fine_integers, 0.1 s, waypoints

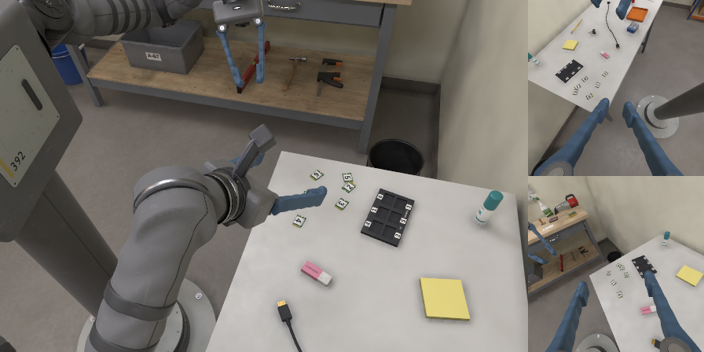R 552 -43 1105, 44 70 -57, 81 -58 -8, 109. L 455 247 1078, 18 -62 -76, -98 -11 -14, 28. Camera 582 -449 1592, -10 63 -77, 99 10 -5
55193,-4306,110477,-21710,-10649,-10768,10900,45525,24693,107781,19382,-18186,8356,2766

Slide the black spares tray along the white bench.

61446,-2494,105721,-21838,-10665,-11222,10900,52609,21012,103913,18318,-21297,6659,2766
